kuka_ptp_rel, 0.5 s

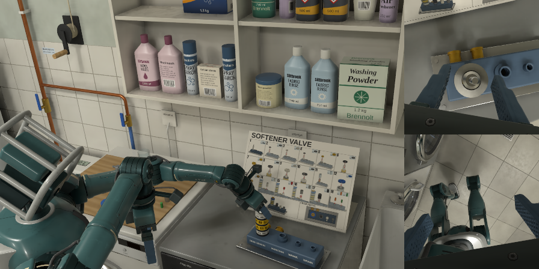R joints 152 43 -110 111 -41 98 -116, 311 -165 345, 0 0 -100, 0 -100 0, 110. L joints 89 12 -79 54 -124 84 62, 692 135 143, 47 19 -86, 37 -93 0, 55. Torso joints 363. Base. Camera 322 -1096 1092, 14 88 -45, 98 -20 -9

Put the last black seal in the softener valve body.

L: PTP_REL {A1 0.03, A2 14.68, A3 2.00, A4 26.83, A5 2.67, A6 9.19, A7 8.29}
L: GRIP(68.3)
